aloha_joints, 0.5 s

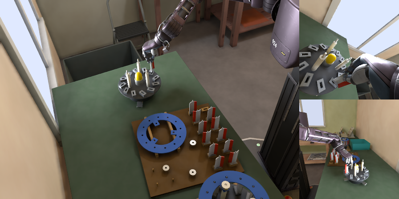R joints 83 58 -103 102 40 -66 85, 549 -291 1018, 3 -5 -100, 91 -41 5, 0, tips 13 33 105, 21 44 106, 5 43 105, -8 35 49, -18 34 45. Torso joints 791. Base. Camera 669 730 1853, -6 -68 -73, -98 18 -9
[1.452, 1.010, -1.794, 1.777, 0.703, -1.145, 1.484, 0.00, 0.013, 0.033, 0.105, 0.021, 0.044, 0.106, 0.005, 0.043, 0.105, -0.008, 0.035, 0.049, -0.018, 0.034, 0.045, 0.791, 0.000, 0.000, 0.000]

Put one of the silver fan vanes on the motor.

[1.416, 0.992, -1.806, 1.745, 0.663, -1.107, 1.472, 0.00, 0.014, 0.042, 0.102, 0.020, 0.041, 0.105, 0.005, 0.038, 0.102, -0.008, 0.035, 0.049, -0.018, 0.034, 0.045, 0.791, 0.000, 0.000, 0.000]
